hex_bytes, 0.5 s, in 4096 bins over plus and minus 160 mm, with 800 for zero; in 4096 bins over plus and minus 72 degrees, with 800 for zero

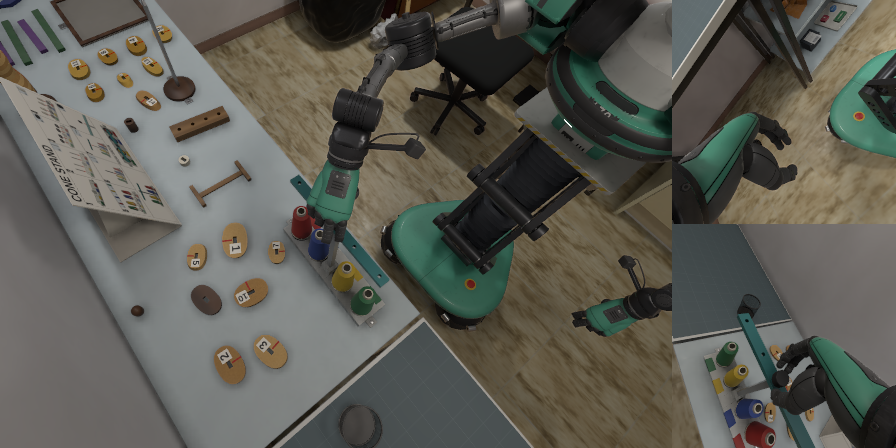R 51 641 289, 0 100 2, -29 2 -96, 32, tips 15 23 124, 24 70 126, 6 70 125, -10 40 63, -22 40 57. L 763 982 193, 30 94 14, 86 -33 38, 30, tips 15 -24 124, 24 -69 125, 7 -69 126, -10 -40 66, -22 -39 59. Base. Camera 1698, 7 91 41, 100 -7 0

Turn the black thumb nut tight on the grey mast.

7F980A7F57F87FB417AA58008008008008008008008008008007FB80D7FA802811800800800800800800ADC800800800800800800800800800800800800800800800800800800
